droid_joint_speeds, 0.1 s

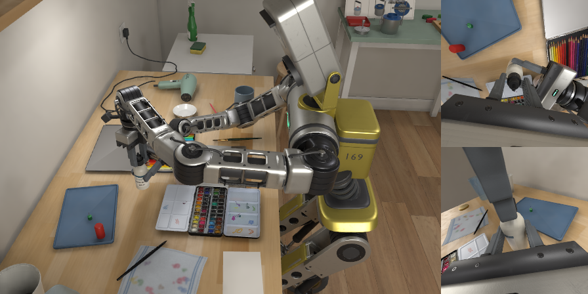R joints 42 22 -48 92 -111 36 -24, 548 47 101, 46 83 -31, 87 -49 0, 41. L joints 93 8 -81 57 88 -100 -155, 548 46 163, 0 1 -100, -41 -91 -1, 35. Torso joints 302. Base. Camera 202 998 944, 8 -80 -60, -99 -10 0

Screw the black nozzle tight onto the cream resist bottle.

[0.05, 0.01, 0.02, 0.05, -0.04, 0.06, 0.10, 0.73, 0.23, -0.01, -0.33, -0.07, 0.36, 0.12, 2.04, 0.68, -0.034, 0.000, 0.000, 0.00]
